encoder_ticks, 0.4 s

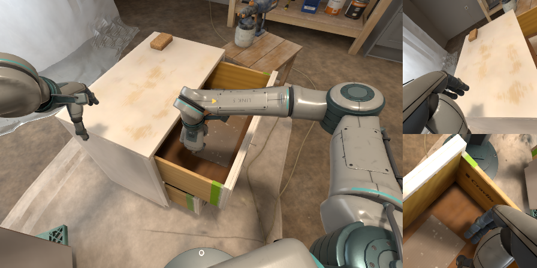R joints 89 44 79 106 52 95 74, 507 -155 656, 52 -42 -74, -57 47 -67, 30, tips 15 25 122, 21 70 123, 4 70 123, -12 70 120, -28 72 108. L joints 151 47 38 119 -72 -55 67, 530 144 848, 0 0 -100, -98 19 0, 93, tips 15 10 122, 21 -103 119, 4 -105 123, -13 -106 119, -28 -102 98. Torso joints 595. Camera 120 -22 1241, 56 -18 -81, -31 -95 0
3059,2552,2944,3255,2637,3133,2885,30,15,25,122,21,70,123,4,70,123,-12,70,120,-28,72,108,3762,2585,2478,3397,1223,1425,2814,93,15,10,122,21,-103,119,4,-105,123,-13,-106,119,-28,-102,98,595

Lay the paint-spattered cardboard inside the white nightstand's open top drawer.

3184,2557,2980,3281,2676,3272,2823,30,15,25,122,21,71,123,4,70,123,-12,71,119,-28,73,108,3759,2584,2477,3399,1217,1428,2817,93,15,10,122,21,-103,119,4,-105,123,-13,-106,119,-28,-102,98,597
